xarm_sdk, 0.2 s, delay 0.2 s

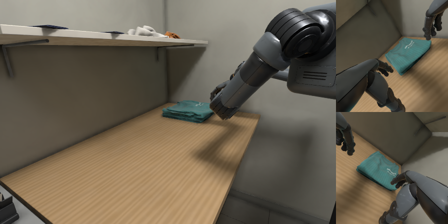R 618 -190 978, 8 4 -100, 93 36 9, 88, tips 17 -6 123, 28 99 125, 6 99 124, -17 99 122. L 540 -9 975, 7 3 -100, -94 -34 -8, 88, tips 17 6 124, 28 -99 125, 6 -99 125, -17 -99 121. Base. Camera -229 748 1251, 85 -44 -31, -47 -88 -3
right.set_servo_cartesian([618.4, -189.8, 977.9, 174.9, -0.3, 111.2])
right.set_gripper_position(779)
right.move_thumb(16.8, -5.6, 123.3)
right.move_index(28.3, 98.6, 124.6)
right.move_middle(5.6, 99.0, 124.4)
right.move_ring(-17.3, 99.0, 121.5)
left.set_servo_cartesian([540.3, -8.9, 974.9, -175.4, 0.1, -70.2])
left.set_gripper_position(781)
left.move_thumb(16.7, 5.8, 123.8)
left.move_index(28.4, -98.9, 124.8)
left.move_middle(5.6, -98.9, 124.8)
left.move_ring(-17.3, -99.0, 121.4)
base.move(0.0, 0.0, 0.0)

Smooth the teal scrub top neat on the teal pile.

right.set_servo_cartesian([620.2, -190.0, 976.5, 175.1, -0.4, 111.2])
right.set_gripper_position(778)
right.move_thumb(16.9, -5.5, 123.4)
right.move_index(28.2, 98.4, 124.5)
right.move_middle(5.6, 99.2, 124.4)
left.set_servo_cartesian([542.2, -9.1, 973.8, -175.7, 0.2, -70.0])
left.move_thumb(16.9, 5.7, 123.8)
left.move_index(27.8, -98.9, 124.8)
left.move_ring(-16.8, -99.2, 121.4)
base.move(1.0, 0.0, 0.0)
